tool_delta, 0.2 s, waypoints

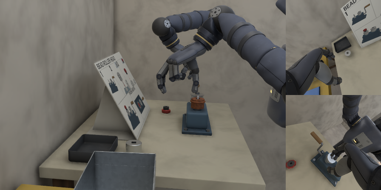R 172 225 1338, 0 100 0, 99 0 15, 33, tips 15 21 125, 24 73 127, 6 66 123, -10 40 66, -22 40 59. L 107 193 932, 0 100 0, 100 0 3, 72, tips 15 -3 124, 24 -90 125, 6 -91 125, -10 -40 66, -21 -39 59. Camera 1215, 0 22 97, 100 -2 0

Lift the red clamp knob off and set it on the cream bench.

R500500500500500500528t500469498i495531498m500478459r500500500l500500500 L500500500500500500501t500500500i500500500m500500500r500500500l500500500
